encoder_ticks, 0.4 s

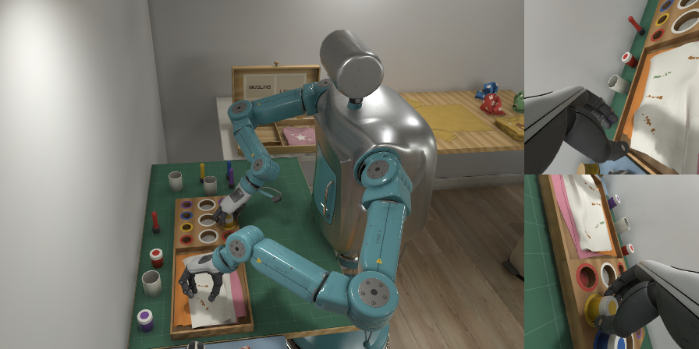R joints 82 17 -99 117 27 -92 69, 444 -22 820, 15 -30 -94, 88 47 -1, 30, tips 15 23 124, 21 67 126, 4 68 125. L joints 61 65 -56 113 55 -61 14, 536 304 875, 10 18 -98, -87 50 1, 34, tips 15 -22 124, 21 -71 125, 4 -72 126. Torso joints 244. Base. Camera 517 932 1696, -15 -80 -59, -99 15 4
2977,2241,918,3383,2353,996,2832,30,15,23,124,21,67,126,4,68,125,2746,2784,1408,3334,2672,1358,2203,34,15,-22,124,21,-71,125,4,-72,126,244,0,0,2048

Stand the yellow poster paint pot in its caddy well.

2974,2241,916,3381,2350,999,2832,31,15,22,124,21,69,126,4,69,125,2746,2784,1408,3334,2672,1358,2203,34,15,-22,124,21,-71,126,4,-72,126,244,0,0,2048
